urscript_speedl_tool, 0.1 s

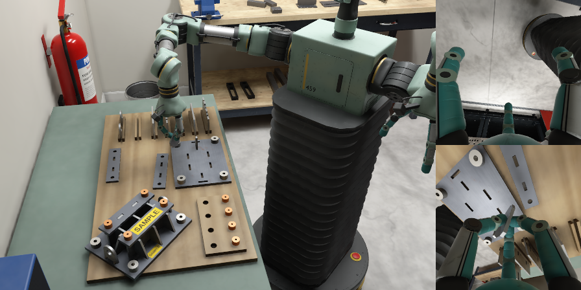R -146 781 1104, 5 100 -6, -59 8 80, 2, tips 0 -11 146, 5 5 144, -6 5 143. L 458 567 761, 0 100 0, -76 0 65, 142, tips 0 82 147, 71 -41 147, -71 -41 147. Base. Camera 1753, 0 60 80, 100 1 0

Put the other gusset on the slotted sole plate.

speedl(in_tool([0.000, -0.107, 0.029, -0.04, -0.15, -1.13]), a=5) # right
rq_move(251) # right
set_thumb([0.000, 0.000, 0.000]) # right
set_index([0.000, 0.000, 0.000]) # right
set_middle([0.000, 0.000, 0.000]) # right
speedl(in_tool([0.000, 0.000, 0.000, 0.00, 0.00, 0.00]), a=5) # left
rq_move(0) # left
set_thumb([0.000, 0.000, 0.000]) # left
set_index([0.000, 0.000, 0.000]) # left
set_middle([0.000, 0.000, 0.000]) # left
set_base([0.000, 0.000, 0.00])
